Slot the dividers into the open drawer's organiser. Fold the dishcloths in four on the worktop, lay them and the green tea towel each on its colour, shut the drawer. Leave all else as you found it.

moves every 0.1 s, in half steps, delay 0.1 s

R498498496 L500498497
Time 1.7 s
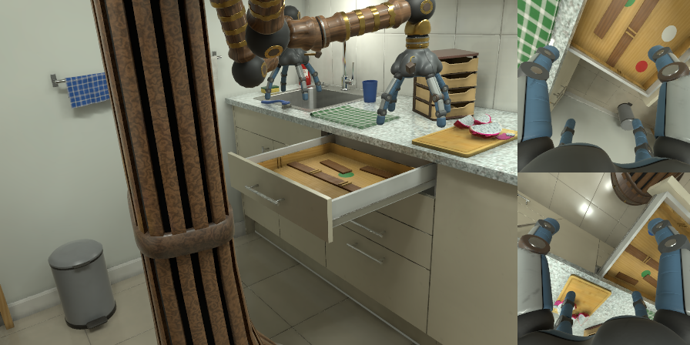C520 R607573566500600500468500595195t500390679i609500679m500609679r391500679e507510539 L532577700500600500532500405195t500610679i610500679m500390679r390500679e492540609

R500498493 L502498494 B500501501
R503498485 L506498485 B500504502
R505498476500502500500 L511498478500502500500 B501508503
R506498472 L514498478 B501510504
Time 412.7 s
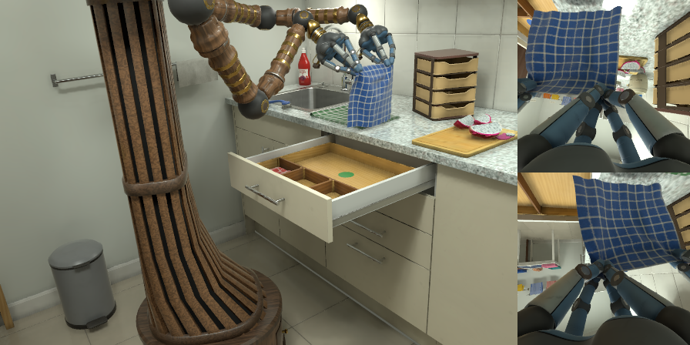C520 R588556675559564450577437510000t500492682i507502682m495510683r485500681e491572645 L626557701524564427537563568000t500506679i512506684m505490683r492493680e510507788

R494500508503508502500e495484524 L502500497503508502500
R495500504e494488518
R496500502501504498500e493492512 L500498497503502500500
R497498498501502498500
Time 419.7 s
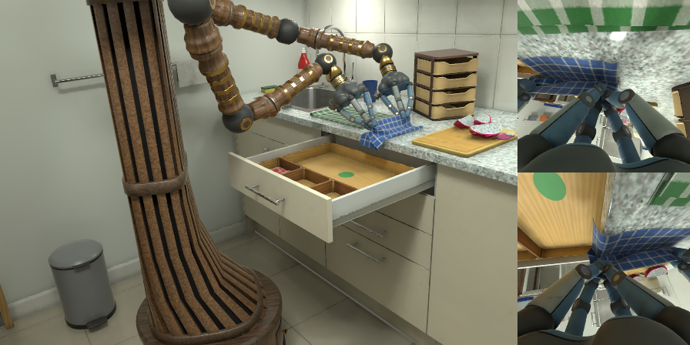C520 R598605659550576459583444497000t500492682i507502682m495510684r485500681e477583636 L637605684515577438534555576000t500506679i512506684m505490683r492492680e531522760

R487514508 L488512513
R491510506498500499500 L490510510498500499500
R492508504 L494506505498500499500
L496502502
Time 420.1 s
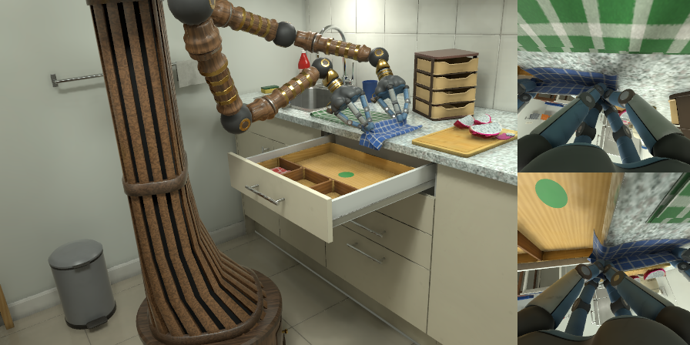C520 R596608662551575458582443498000t500492682i507502682m495510684r485500681e476583635 L635608686516575436535557575000t500506679i512506684m505490683r492492680e528526762

R496500499 L497498500
R497500498
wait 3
R496498499 L497496500
R494498501497502500500 L496496505
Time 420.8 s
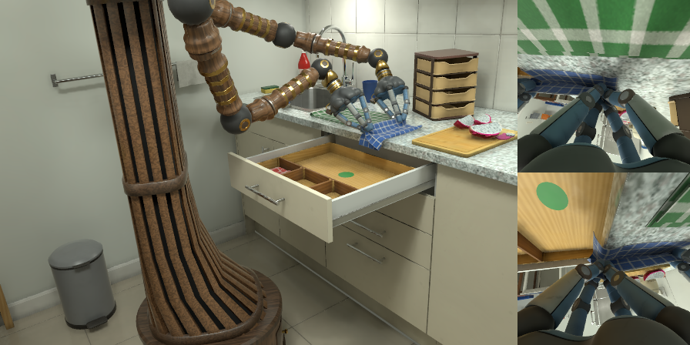C520 R595609662551575458582443498000t500492682i507502682m495510684r485500681e476583635 L635609687516575436535557575000t500506679i512506684m505490683r492492680e527526762

R493498502 L495496506500502500500
R494498505 L495496506
R492498504 L495496504
R493498502 L495496504
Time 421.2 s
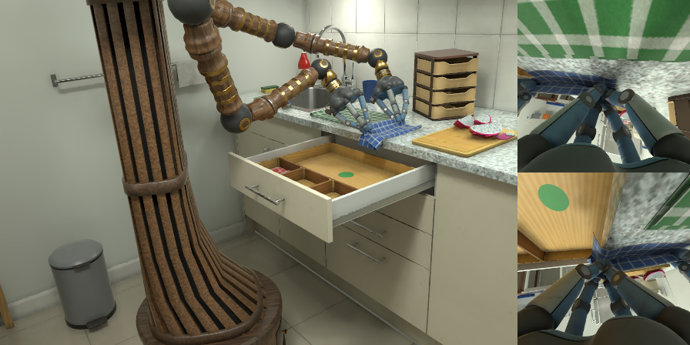C520 R595609663551575457582443498000t500492682i507502682m495510684r485500681e476583636 L634609688515575436535557574000t500506679i512506684m505490683r492492680e527527763

hold
hold
hold
hold
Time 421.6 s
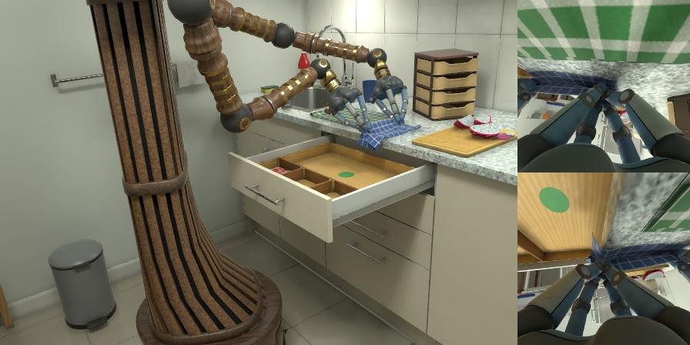C520 R594608664551575457582443498000t500492682i507502682m495510684r485500681e476583636 L633609688515575436535557574000t500506679i512506684m505490683r492492680e526527763

hold
Rt500536474i450498460m505448459r547500462 L498496499500500497500t500470477i446495458m495552461r544505462
R498498496501500498500t500526482i463498474m504461472r537500474 Lt500478485i459495472m496540473r533505475
Rt500506493i489498491m504490492r515500491 Lt500497495i488496491m496513490r509504492
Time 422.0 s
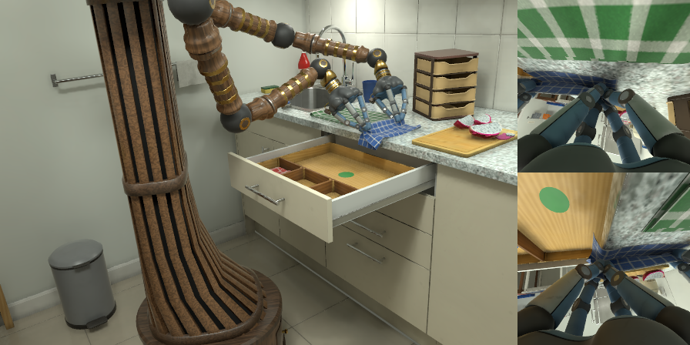C520 R594608664551575457582443498000t500492682i507502682m495510684r485500681e476583636 L633609688516575435536557574000t500506679i512506684m505490683r492492680e526527764

R496498495500500500500t500490499i505498495m504507495r498500497 L498494499t500512500i505496494m496493495r491508498
Rt500486500i513497496m505510496r497499497 Lt500514501i507495495m495490495r490509499
Rt500490498i512498496m505510496r497500498 Lt500512502i506495495m495490495r489509500
R498498499t500497498i510499498m504507498 Lt500505501i504496498m497493499r494503501
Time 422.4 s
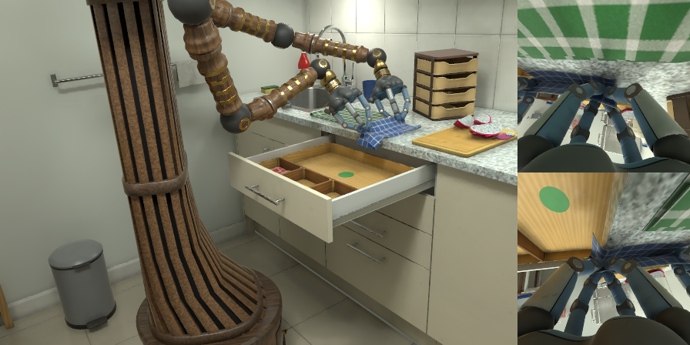C520 R594608664551575457582443498011t500483680i513501679m498514679r484500679e475583636 L634608689516575435536557574010t500515678i516503679m502486679r486498678e526527764

Ri503500501m501503501r497500501 Li503499500m499497501r496500501
Rt500499500i502500501m500502501r496500500 Lt500502499i503500501m500498501r497499500
R500496497t500495500i503500501m499504501r494500500 L497496498t500503499i504500501m500497501r496499500
Rt500494500i504500500m499504500r494500500 Lt500505500i506500501m500495500r495500500
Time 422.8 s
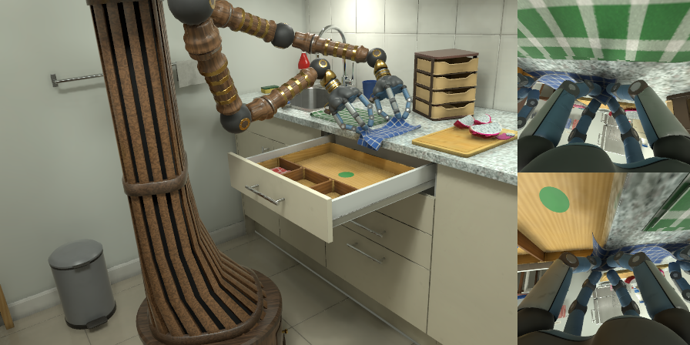C520 R594608664551575457582443498022t500480678i522500678m501521678r480500679e475583636 L634608689516575435536557574022t500521679i520500678m500479678r479501679e526527764

R497496498 L497496498
L497496498
Rt500497500i504500500m500504500r496500500 Lt500503500i503500500m500497500r497500500
L498496499t500503500i503500500m500497501r496500500
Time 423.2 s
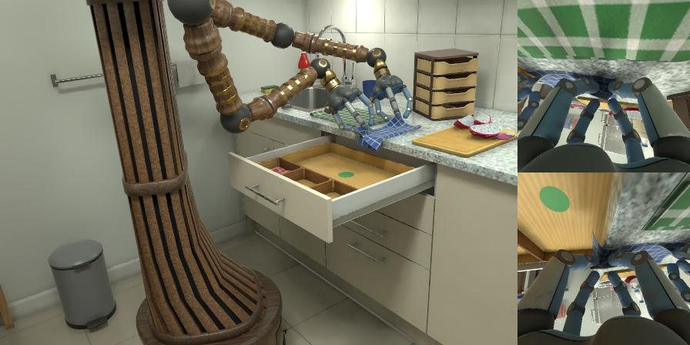C520 R594608664551575457582443498031t500474678i525500678m500525678r475500679e475583636 L633608689516575435536557574031t500526679i526500679m500475678r475500679e526527764

R500496497
L498496496
Rt500497500i503500500m500504500r496500500 Lt500503500i503500500m500497500r497500500
Lt500503500i503500500m500496500r497500500
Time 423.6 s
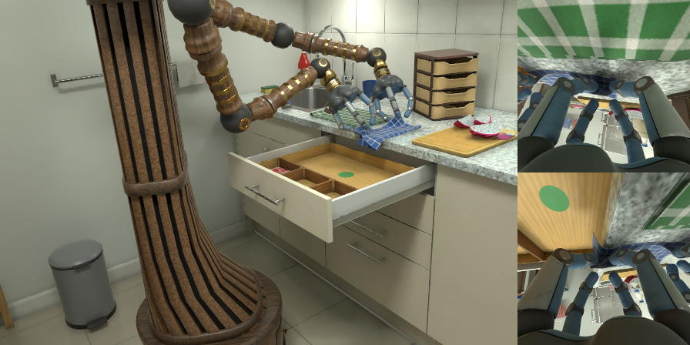C520 R594608664551575457582443498037t500472678i529500678m500528678r472500678e475583636 L634608689516575435536557574037t500528679i528500679m500472679r471500679e526527764

L498496499
hold
Rt500496500i504500500m500503500r497500500 Lt500503500i503500500m500498500r498500500
R497496498 L497496498t500504500i504500500m500497500r497500500
